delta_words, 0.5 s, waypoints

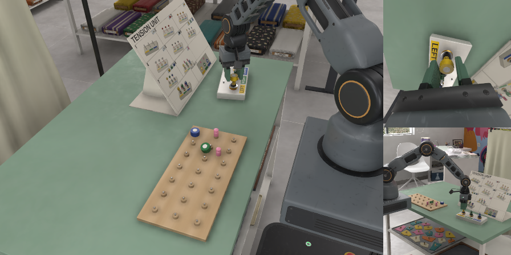R 122 620 1043, 0 100 0, -98 0 -20, 35. Base. Camera 701, -3 63 77, 100 4 0

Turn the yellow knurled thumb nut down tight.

R right 0 tipaway 0 close 16 B500500500
